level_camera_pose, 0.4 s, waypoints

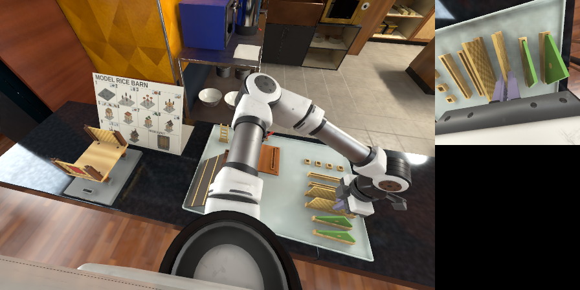R 407 582 192, 0 100 0, -26 0 -97, 4. Base. Head 8 52. Camera 649, 0 79 61, 100 0 0
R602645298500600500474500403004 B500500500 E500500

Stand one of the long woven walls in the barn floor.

R593631301500600500481500402000
